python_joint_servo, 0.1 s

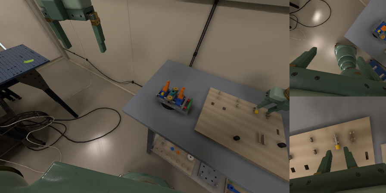R joints 93 69 -96 80 105 -81 60, 541 -510 80, 19 -8 -98, -39 -92 0, 32. L joints 145 50 -112 104 162 -120 92, 444 259 358, 0 0 -100, 0 -100 0, 110. Torso joints 284. Base. Camera 162 14 513, 61 12 -78, 19 -98 0
right.servo_j([1.622, 1.196, -1.667, 1.399, 1.838, -1.414, 1.047])
right.gripper.move(0.032)
left.servo_j([2.530, 0.868, -1.946, 1.812, 2.823, -2.101, 1.601])
left.gripper.move(0.110)
torso.move(0.284)
base.move(0.000, 0.000, 0.000)

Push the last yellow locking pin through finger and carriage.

right.servo_j([1.615, 1.193, -1.668, 1.397, 1.832, -1.404, 1.045])
